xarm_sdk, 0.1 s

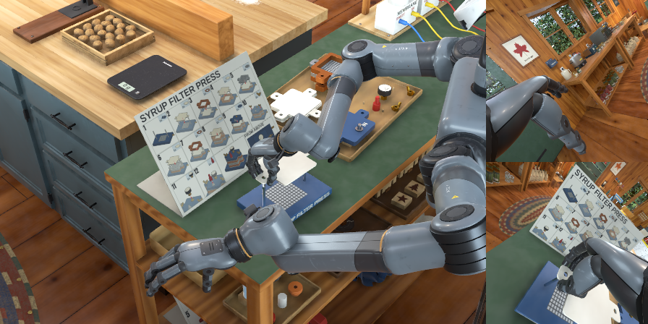R 543 30 137, 0 -2 -100, 91 -42 1, 28, tips 17 26 124, 26 70 125, 6 70 125, -13 37 59. L 548 511 270, 38 24 -89, -77 -46 -45, 96, tips 17 13 122, 29 -106 123, 6 -107 125, -18 -107 121. Base. Camera 111 1253 1294, 28 -71 -65, -94 -35 -3
right.set_servo_cartesian([543.2, 29.6, 137.4, 179.4, 0.9, 65.0])
right.set_gripper_position(249)
right.move_thumb(16.7, 25.5, 123.7)
right.move_index(25.6, 70.3, 125.0)
right.move_middle(5.6, 69.9, 124.7)
right.move_ring(-13.0, 37.5, 59.1)
left.set_servo_cartesian([547.5, 511.1, 269.7, -153.1, 0.8, -58.8])
left.set_gripper_position(850)
left.move_thumb(16.9, 12.7, 121.9)
left.move_index(29.1, -106.0, 123.5)
left.move_middle(5.6, -106.9, 124.6)
left.move_ring(-18.0, -107.0, 121.0)
base.move(0.0, 0.0, 0.0)

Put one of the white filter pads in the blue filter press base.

right.set_servo_cartesian([542.3, 29.2, 133.6, 179.4, 0.9, 65.1])
right.set_gripper_position(115)
right.move_thumb(19.8, 52.2, 115.1)
right.move_index(24.6, 57.0, 121.9)
right.move_middle(5.6, 56.1, 119.9)
right.move_ring(-13.2, 37.4, 59.1)
left.set_servo_cartesian([548.1, 510.7, 269.3, -153.1, 0.8, -58.8])
left.move_thumb(16.8, 12.6, 122.0)
base.move(-0.1, 0.0, 0.0)
